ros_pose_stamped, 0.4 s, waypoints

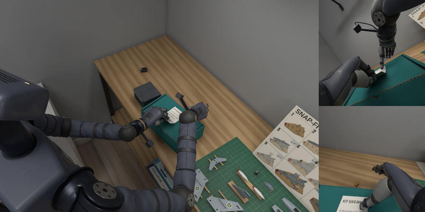R 704 -128 928, 29 50 -82, 91 -41 7, 96, tips 16 -13 123, 21 106 124, 4 106 125, -13 107 122, -28 104 103. L 577 -62 938, 66 -13 -74, -74 7 -67, 0, tips 15 -42 125, 21 -52 126, 4 -53 125, -12 -49 121, -27 -49 110. Base. Camera 26 -460 1837, 51 40 -76, 61 -79 -1
right_pose: {position: {x: 0.7039, y: -0.1279, z: 0.9283}, orientation: {x: -0.794, y: -0.527, z: -0.272, w: 0.135}}
right_gripper: {position: 0.0960}
right_thumb: {thumb_x: 0.0159, thumb_y: -0.0128, thumb_z: 0.1226}
right_index: {index_x: 0.0212, index_y: 0.1056, index_z: 0.1243}
right_middle: {middle_x: 0.0039, middle_y: 0.1065, middle_z: 0.1253}
right_ring: {ring_x: -0.0127, ring_y: 0.1068, ring_z: 0.1217}
right_little: {little_x: -0.0281, little_y: 0.1036, little_z: 0.1027}
left_pose: {position: {x: 0.5774, y: -0.0619, z: 0.9376}, orientation: {x: -0.620, y: 0.698, z: -0.286, w: 0.217}}
left_gripper: {position: 0.0000}
left_thumb: {thumb_x: 0.0151, thumb_y: -0.0417, thumb_z: 0.1246}
left_index: {index_x: 0.0209, index_y: -0.0521, index_z: 0.1261}
left_middle: {middle_x: 0.0045, middle_y: -0.0533, middle_z: 0.1246}
left_ring: {ring_x: -0.0121, ring_y: -0.0489, ring_z: 0.1214}
left_little: {little_x: -0.0272, little_y: -0.0492, little_z: 0.1096}
base: {forward: 0.0000, left: 0.0000, turn_left: 0.000}

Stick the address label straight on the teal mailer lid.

right_pose: {position: {x: 0.7043, y: -0.1262, z: 0.9190}, orientation: {x: -0.793, y: -0.529, z: -0.273, w: 0.132}}
right_thumb: {thumb_x: 0.0147, thumb_y: -0.0114, thumb_z: 0.1234}
right_index: {index_x: 0.0212, index_y: 0.1058, index_z: 0.1243}
right_middle: {middle_x: 0.0039, middle_y: 0.1064, middle_z: 0.1254}
right_ring: {ring_x: -0.0126, ring_y: 0.1064, ring_z: 0.1217}
right_little: {little_x: -0.0283, little_y: 0.1044, little_z: 0.1026}
left_pose: {position: {x: 0.5774, y: -0.0620, z: 0.9372}, orientation: {x: -0.620, y: 0.697, z: -0.286, w: 0.217}}
left_thumb: {thumb_x: 0.0174, thumb_y: -0.0562, thumb_z: 0.1189}
left_index: {index_x: 0.0201, index_y: -0.0398, index_z: 0.1214}
left_middle: {middle_x: 0.0047, middle_y: -0.0483, middle_z: 0.1223}
left_ring: {ring_x: -0.0121, ring_y: -0.0450, ring_z: 0.1194}
left_little: {little_x: -0.0279, little_y: -0.0500, little_z: 0.1096}
